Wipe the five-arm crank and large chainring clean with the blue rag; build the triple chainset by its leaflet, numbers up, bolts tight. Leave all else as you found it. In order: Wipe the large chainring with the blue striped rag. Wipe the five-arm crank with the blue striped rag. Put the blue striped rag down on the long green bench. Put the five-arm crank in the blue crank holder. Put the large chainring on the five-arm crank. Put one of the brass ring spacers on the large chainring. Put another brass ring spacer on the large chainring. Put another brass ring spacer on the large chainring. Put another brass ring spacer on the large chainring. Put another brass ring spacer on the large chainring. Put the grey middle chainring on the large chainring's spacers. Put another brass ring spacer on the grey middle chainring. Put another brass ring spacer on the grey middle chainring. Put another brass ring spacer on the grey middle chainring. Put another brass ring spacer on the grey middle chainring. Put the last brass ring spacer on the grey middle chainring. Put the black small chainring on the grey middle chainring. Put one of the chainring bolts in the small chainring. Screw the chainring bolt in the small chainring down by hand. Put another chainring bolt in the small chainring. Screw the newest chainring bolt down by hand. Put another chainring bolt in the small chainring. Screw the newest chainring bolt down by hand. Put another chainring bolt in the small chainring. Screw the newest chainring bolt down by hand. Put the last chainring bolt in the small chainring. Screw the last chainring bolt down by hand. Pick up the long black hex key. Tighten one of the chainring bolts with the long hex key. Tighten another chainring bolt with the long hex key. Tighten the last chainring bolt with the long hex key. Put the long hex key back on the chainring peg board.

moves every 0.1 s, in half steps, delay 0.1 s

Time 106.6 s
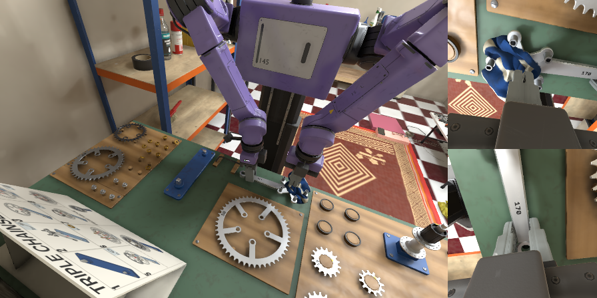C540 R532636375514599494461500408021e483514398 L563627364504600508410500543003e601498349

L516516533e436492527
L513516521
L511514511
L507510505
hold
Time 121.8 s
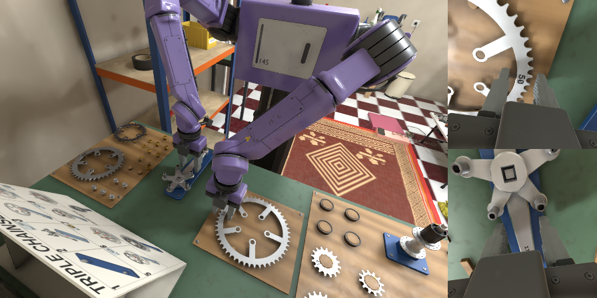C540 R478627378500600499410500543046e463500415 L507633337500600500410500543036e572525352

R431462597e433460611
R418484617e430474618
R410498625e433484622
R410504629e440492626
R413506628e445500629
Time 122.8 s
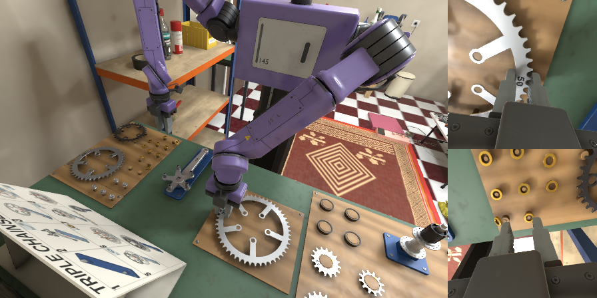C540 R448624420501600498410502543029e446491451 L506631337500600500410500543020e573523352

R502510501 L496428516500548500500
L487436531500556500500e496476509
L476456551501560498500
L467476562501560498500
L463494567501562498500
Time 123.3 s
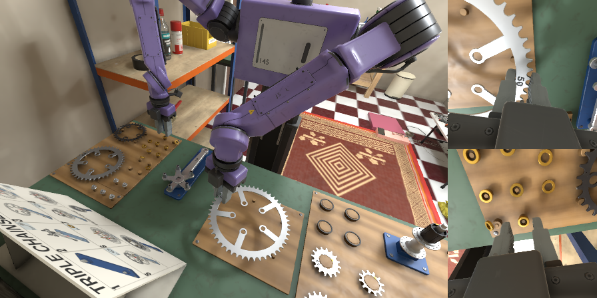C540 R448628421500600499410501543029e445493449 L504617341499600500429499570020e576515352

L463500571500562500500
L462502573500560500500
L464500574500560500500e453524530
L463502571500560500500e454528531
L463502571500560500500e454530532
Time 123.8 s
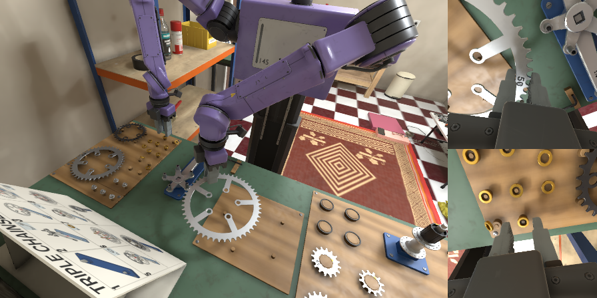C540 R447628421500600499410500543029e445493449 L495616357500600500468500595020e570517356

L462502569499560502500e449530537
L463502571499560502500e448530541
L463502571499560502500e449532543
L465502572500560500500e448538545
L468504565498554499500e452548542
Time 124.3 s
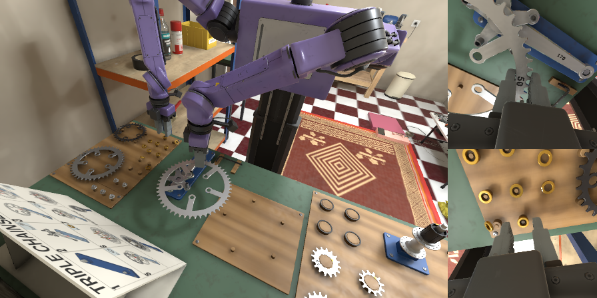C540 R447628421500600499410500543029e445493449 L487616372500600501513499599020e563521360

L471508557500546500500e460552537
L482508538499528502500e470544529
L493504517499514502500e476526525
Le480512522
hold
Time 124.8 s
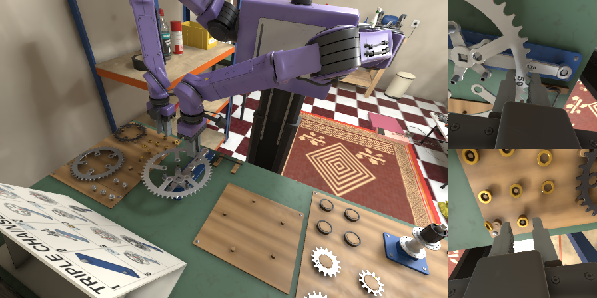C540 R447628421500600499410501543029e445493449 L481617383500600500542500591020e559528364

hold
L504504500
L505508498
L507512499
L508514497
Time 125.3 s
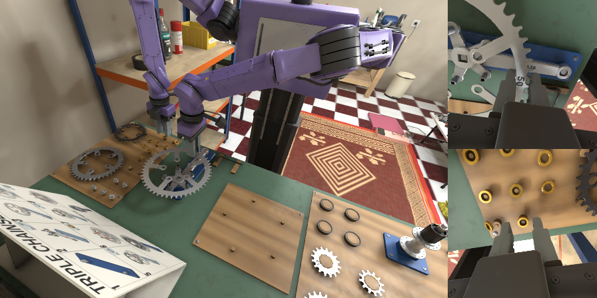C540 R447628421500600499410500543029e445493448 L481617383500600500543500590020e559528364

L508514497497502501500e485524515
L508514497e488528512
L505514498
L504516500
L504516500
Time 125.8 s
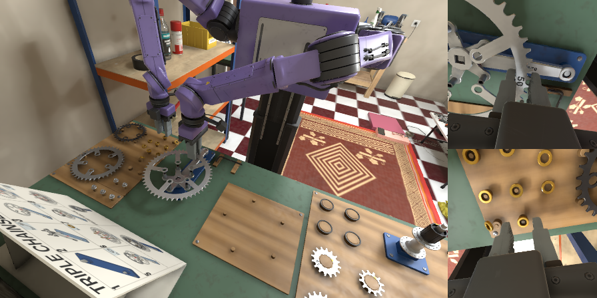C540 R447628421500600499410501543029e445493448 L481620383500600499544501590020e559531363

L504516500e482526521
L503514499
L503516499
L503516497
L504516500
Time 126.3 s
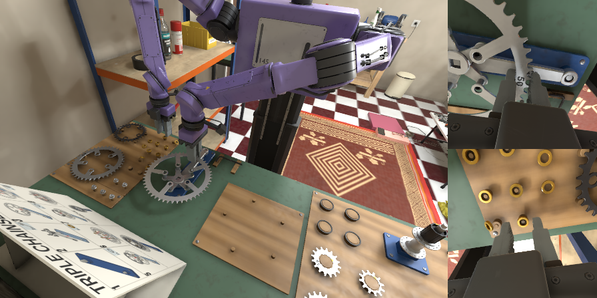C540 R447628421500600499410501543029e445493448 L481623383500600499544500590020e559534363

L504516500
L504514500
L504514500
L504512500
hold
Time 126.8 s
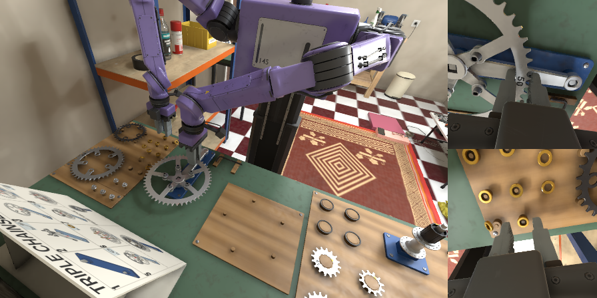C540 R447628421500600499410500543029e445493448 L481626383500600499544501590020e558536364

hold
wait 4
L506500501
hold
hold
R504514502502500501500 L506500501500498500514
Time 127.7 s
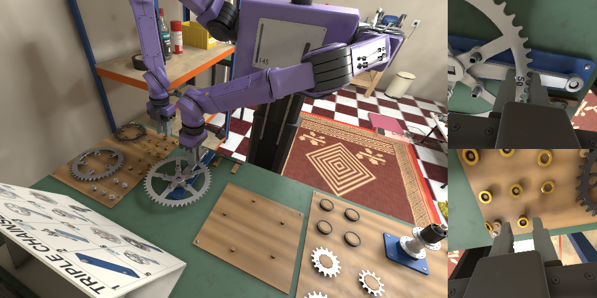C540 R447628421500600499410501543029e445493448 L481627383500600499544501590020e558536364

R506524502
R506530502
R506526501 L503498497500500500490
R504518500 L503476497
R504510500500500500471 L508446497
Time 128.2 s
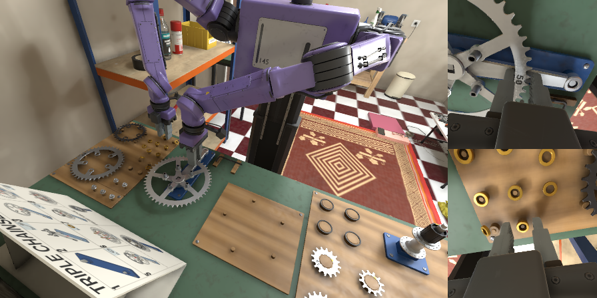C540 R448632421500600500410500543029e444496445 L481627383500600499543501590024e558536364

L530422491e512454488
L558414481e536444467
L597434465
L626460454
L646482447e597454441
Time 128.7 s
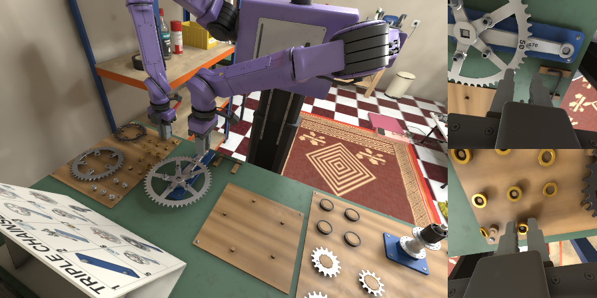C540 R447633421500600500410500543016e444497445 L491611379499600499543501590024e566525357

R504498500 L652490445e605464447
R504480500 L653492448e611472454
R506458496 L653492448e615472464
R515436480 L650492449503498499500e617474476
R530430461 L643492450e615478486
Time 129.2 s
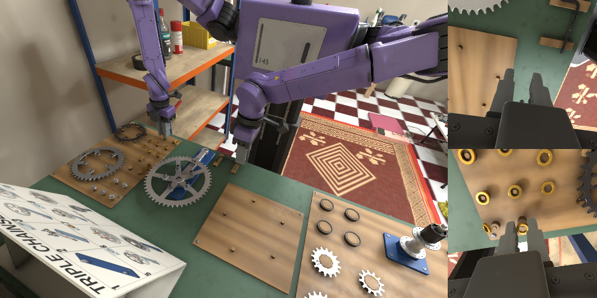C540 R447628421500600500410500543016e445494447 L523608368499600499543501590024e594515344

R549446425 L625494456e600484495
R567472394 L603496463e576492500
R578494372 L565500475
R581502365 L532504485
R584502364e522532418
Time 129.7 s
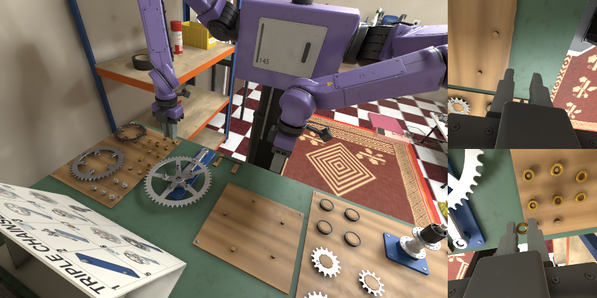C540 R459619403500600501410499543016e451489441 L544606361499600500543500591024e620513342

R583502366e521536424
R581500371e523540431
R576502378e522540438
R564504397e519536451
R550508419e511532463
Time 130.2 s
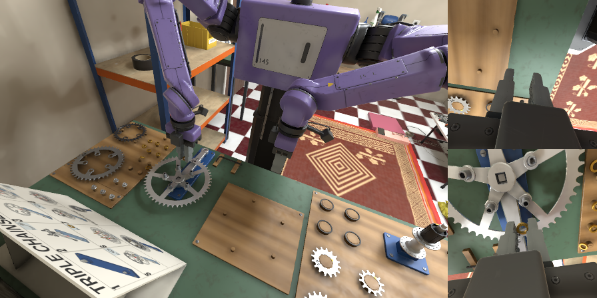C540 R476619376500600501410499543016e460496421 L545607361500600500543500590024e621513342

R527506451e501522483
R512504477e489512500
R503502493
hold
hold
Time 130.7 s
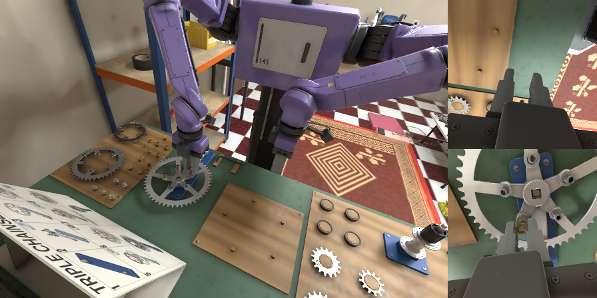C540 R481620367500600500410500543016e463500414 L545607361500600500543500590024e621513342

hold
hold
R500502500 L503502497
R500500500
R500500500
L503504497
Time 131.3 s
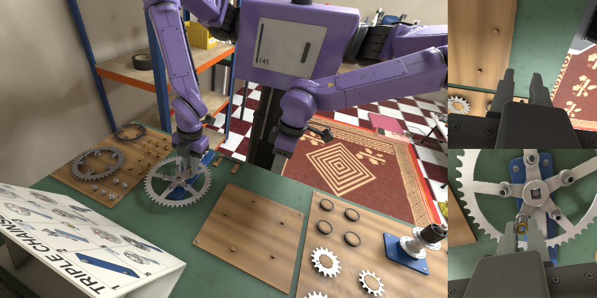C540 R481620367500600500410500543016e463500414 L545607360500600500543500590024e621513342

hold
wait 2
R501508498
R503516497
R503522497
R503524497
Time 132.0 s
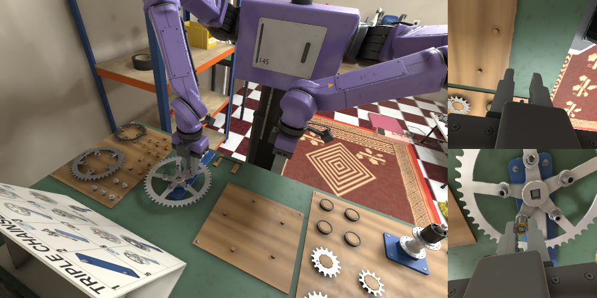C540 R481621367500600500410500543016e463500414 L545607360500600500543500591024e621513342

R502522496
R503522499
R503514499
R503508499500500500510
R503502499500500500509
